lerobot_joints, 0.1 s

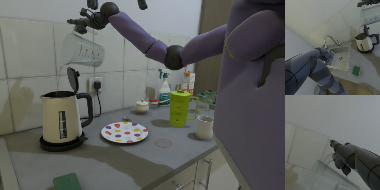R joints 57 17 -4 71 -18 -65 53, 703 -442 442, 59 -10 -80, 49 -74 46, 0, tips 58 82 67, 26 20 53, 7 20 53. L joints 110 7 -83 95 73 -96 86, 444 -41 507, 0 0 -100, -100 0 0, 83, tips 17 11 104, 26 -92 107, 7 -92 107. Torso joints 585. Camera 357 374 429, 6 -96 -26, -100 -8 5
{"right_j1.pos": 56.6, "right_j2.pos": 16.7, "right_j3.pos": -3.9, "right_j4.pos": 70.6, "right_j5.pos": -17.6, "right_j6.pos": -65.3, "right_j7.pos": 52.6, "right_grip.pos": 0, "right_thumb_x.pos": 58.0, "right_thumb_y.pos": 81.6, "right_thumb_z.pos": 67.4, "right_index_x.pos": 26.3, "right_index_y.pos": 20.2, "right_index_z.pos": 52.8, "right_middle_x.pos": 7.2, "right_middle_y.pos": 20.2, "right_middle_z.pos": 52.8, "left_j1.pos": 110.1, "left_j2.pos": 6.5, "left_j3.pos": -82.9, "left_j4.pos": 94.5, "left_j5.pos": 73.1, "left_j6.pos": -96.3, "left_j7.pos": 86.0, "left_grip.pos": 100, "left_thumb_x.pos": 16.8, "left_thumb_y.pos": 10.8, "left_thumb_z.pos": 104.2, "left_index_x.pos": 26.3, "left_index_y.pos": -91.8, "left_index_z.pos": 106.6, "left_middle_x.pos": 7.2, "left_middle_y.pos": -91.8, "left_middle_z.pos": 106.6, "t1.pos": 585.4}

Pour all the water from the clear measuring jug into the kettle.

{"right_j1.pos": 56.7, "right_j2.pos": 16.8, "right_j3.pos": -4.2, "right_j4.pos": 70.7, "right_j5.pos": -17.9, "right_j6.pos": -65.9, "right_j7.pos": 52.0, "right_grip.pos": 0, "right_thumb_x.pos": 58.3, "right_thumb_y.pos": 81.3, "right_thumb_z.pos": 67.7, "right_index_x.pos": 26.3, "right_index_y.pos": 24.0, "right_index_z.pos": 49.9, "right_middle_x.pos": 7.2, "right_middle_y.pos": 22.7, "right_middle_z.pos": 45.2, "left_j1.pos": 110.1, "left_j2.pos": 6.6, "left_j3.pos": -82.9, "left_j4.pos": 94.6, "left_j5.pos": 73.1, "left_j6.pos": -96.3, "left_j7.pos": 86.1, "left_grip.pos": 100, "left_thumb_x.pos": 16.8, "left_thumb_y.pos": 10.8, "left_thumb_z.pos": 104.2, "left_index_x.pos": 26.3, "left_index_y.pos": -91.8, "left_index_z.pos": 106.6, "left_middle_x.pos": 7.2, "left_middle_y.pos": -91.8, "left_middle_z.pos": 106.6, "t1.pos": 585.4}
